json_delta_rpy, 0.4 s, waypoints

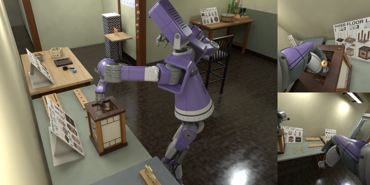R 288 -402 490, 17 38 -91, 95 19 26, 38, tips 15 20 124, 23 73 126, 6 73 125, -10 40 66. L 455 261 314, 1 0 -100, 16 -99 0, 20, tips 15 -28 124, 24 -63 125, 6 -64 126, -10 -40 61. Base. Camera -284 1276 1095, 36 -78 -51, -91 -41 -2

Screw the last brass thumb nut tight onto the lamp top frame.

{"right": {"position": {"x": -0.1, "y": 0.0, "z": 0.0}, "thumb": {"thumb_x": -0.6, "thumb_y": -0.3, "thumb_z": 0.3}, "ring": {"ring_x": 0.0, "ring_y": -0.1, "ring_z": -0.4}}, "left": {"position": {"x": -0.8, "y": 0.4, "z": -0.2}, "rotation": {"roll": 0.0, "pitch": 0.4, "yaw": -22.4}, "grip": 0.05, "thumb": {"thumb_x": 1.5, "thumb_y": -14.8, "thumb_z": -4.6}, "index": {"index_x": -0.9, "index_y": 6.9, "index_z": -2.2}, "middle": {"middle_x": -0.2, "middle_y": 7.0, "middle_z": -3.0}, "ring": {"ring_x": 0.0, "ring_y": 0.0, "ring_z": -3.0}}, "base": {"forward": 0.0, "left": -0.2, "turn_left": 0.0}}
